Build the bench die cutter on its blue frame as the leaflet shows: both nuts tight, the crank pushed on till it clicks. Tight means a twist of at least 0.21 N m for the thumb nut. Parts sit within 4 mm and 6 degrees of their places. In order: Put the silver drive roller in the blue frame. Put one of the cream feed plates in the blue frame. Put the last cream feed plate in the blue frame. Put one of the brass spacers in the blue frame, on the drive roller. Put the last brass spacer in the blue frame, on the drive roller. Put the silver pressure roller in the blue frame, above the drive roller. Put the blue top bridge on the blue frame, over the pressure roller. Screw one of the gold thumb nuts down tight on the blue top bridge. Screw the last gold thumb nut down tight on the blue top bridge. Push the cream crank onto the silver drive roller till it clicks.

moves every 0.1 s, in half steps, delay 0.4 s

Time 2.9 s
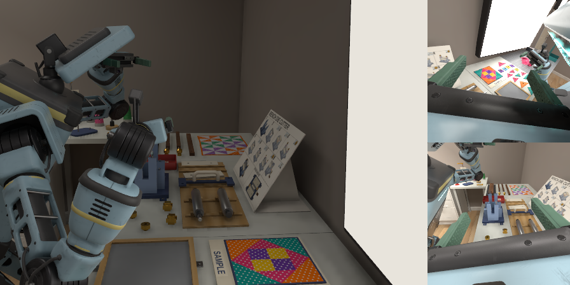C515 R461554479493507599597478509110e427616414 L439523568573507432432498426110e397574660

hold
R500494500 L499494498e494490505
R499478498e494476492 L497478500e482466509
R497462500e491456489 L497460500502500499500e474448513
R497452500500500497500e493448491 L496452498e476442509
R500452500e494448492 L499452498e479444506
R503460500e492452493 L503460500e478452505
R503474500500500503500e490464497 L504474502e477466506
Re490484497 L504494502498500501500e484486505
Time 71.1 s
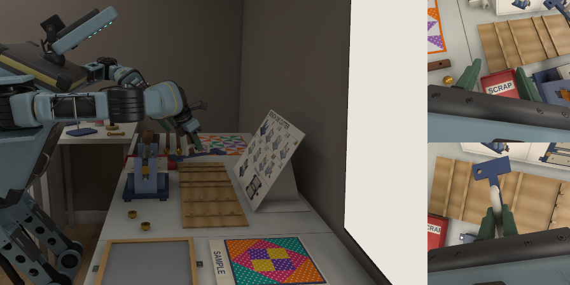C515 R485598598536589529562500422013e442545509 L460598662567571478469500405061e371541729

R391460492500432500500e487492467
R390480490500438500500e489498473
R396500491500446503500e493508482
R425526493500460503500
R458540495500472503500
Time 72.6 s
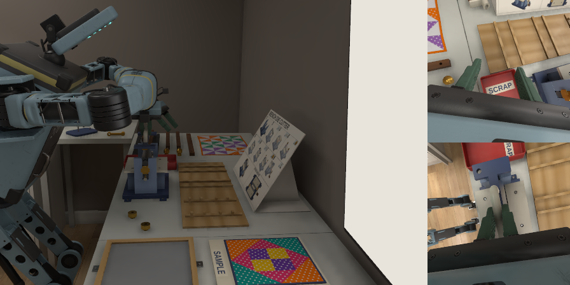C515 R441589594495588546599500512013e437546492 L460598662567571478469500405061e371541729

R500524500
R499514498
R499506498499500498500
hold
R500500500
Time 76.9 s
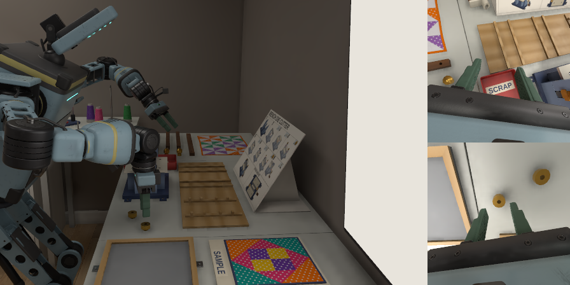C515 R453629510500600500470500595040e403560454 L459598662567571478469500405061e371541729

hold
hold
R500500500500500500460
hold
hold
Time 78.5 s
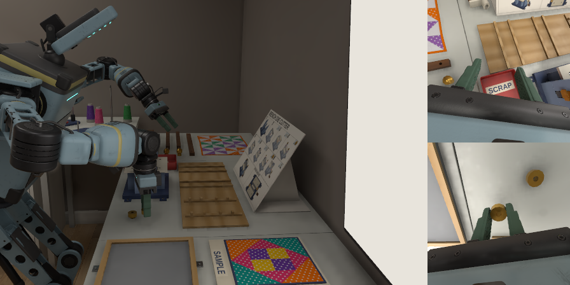C515 R453624518501600499465501594026e408559457 L459598662567571478469500405061e371541729

R499442585501484502500
R498444588501484502500
R498446591500486500500
R498450591500486500500e550468575
R498456591500488500500
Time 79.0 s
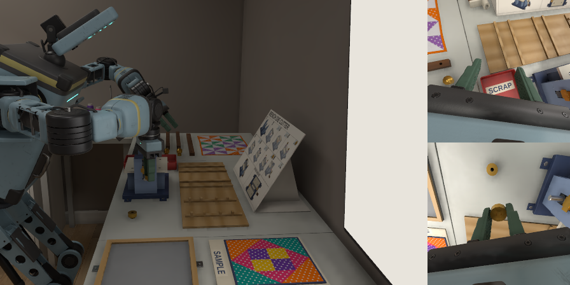C515 R453605543499600500451500587026e423553470 L460598662567571478469500405061e371542729

R499462585500490500500
R498482568500492500500
R500498548
R500504523
R499502506
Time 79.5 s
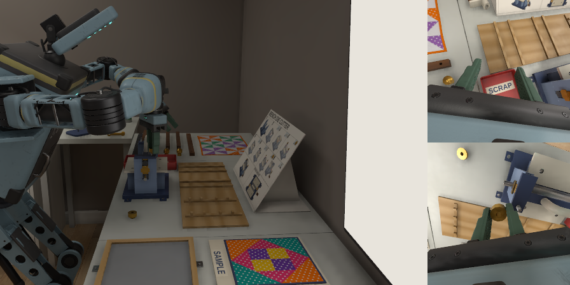C515 R452593568499600499442500581026e437546491 L460598662567571478469500405061e371541729

R500500500502498499500
hold
hold
R491504492500500503500
R484510487
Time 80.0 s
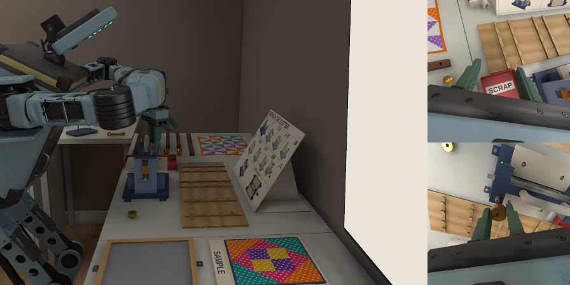C515 R452593572500600499440500580026e439546497 L460598662567571478469500405061e371541729

R490510490
R496510495
R500510500
R500510500
R500514500
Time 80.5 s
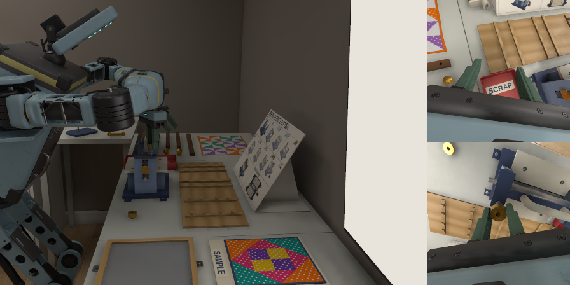C515 R450595570499600500440500580026e438547495 L460598662567571478469500405061e371541729

R500516500
R500510500
hold
hold
R500500500500548500500e499492498
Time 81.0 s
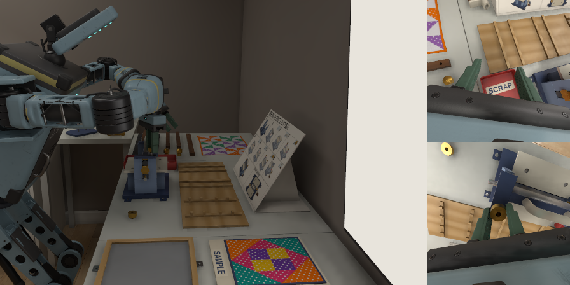C515 R450599571498600500440499580026e438549495 L460598662567571478469500405061e371541729

R500500500500594500500
R500500500500610500500
R500500500498612501500
R500500500497612500500e500490500
R500500500497610500500
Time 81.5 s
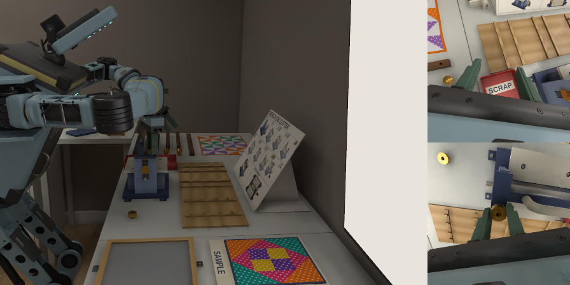C515 R450599571499600500471500596026e438548495 L460598662567571478469500405061e371541729

R500500500497612500500
R500500500497612500500e500488503
R500500500497610500500
R501500502497612500500
R501500502498612501500
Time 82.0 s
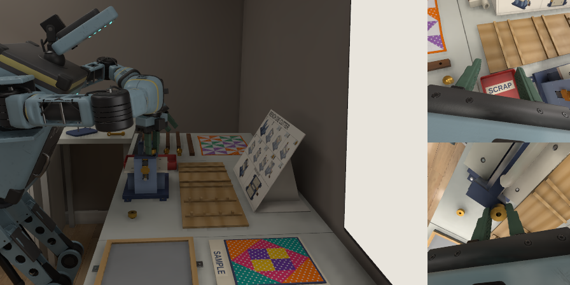C515 R450599570498600500570501571026e438547494 L460598662567571478469500405061e371541729

R501500502498612501500e500492500
R503500500498612501500
R503500500500612500500
R503500500499612498500e498486501
R503500500499612498500
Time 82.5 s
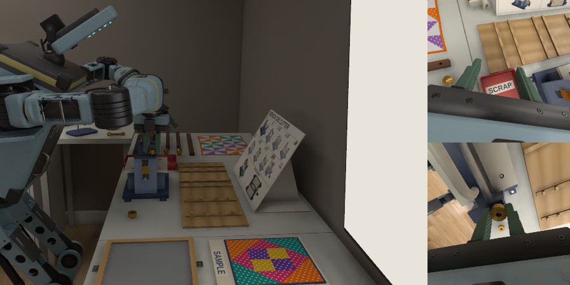C515 R450599570499600500596501473026e438545495 L459598662567571478469500405061e371541729

R503500500499612498500
R503500500497612500500
R502500499497612500500e500490503
R502500499499612498500
R502500499497612500500
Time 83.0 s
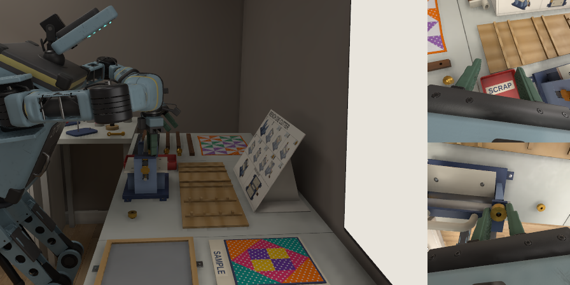C515 R450599570498600500524500403026e438543495 L459598662567571478469500405061e371541729

R502500499497612500500e498484501
R502500499497612500500
R502500499497604500500
R502500499497564500500
R502500499498522501500
